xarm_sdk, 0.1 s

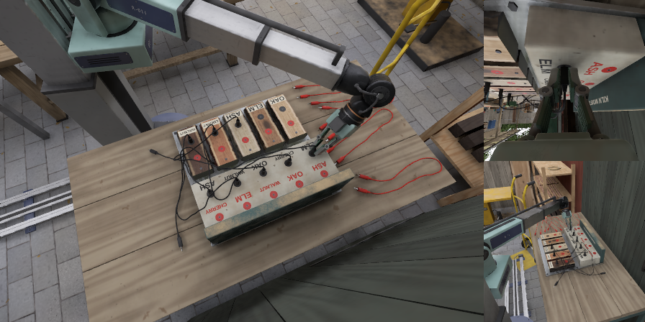R 646 -492 920, -53 -24 -82, 42 -91 0, 12. Base. Camera 373 -808 1606, 5 41 -91, 99 -13 -1
arm.set_servo_cartesian([646.2, -492.5, 919.7, -179.7, 35.3, 24.9])
arm.set_gripper_position(102)
base.move(0.0, 0.0, 0.0)

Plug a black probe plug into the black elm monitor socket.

arm.set_servo_cartesian([646.8, -493.2, 920.5, -180.2, 34.8, 24.6])
arm.set_gripper_position(263)
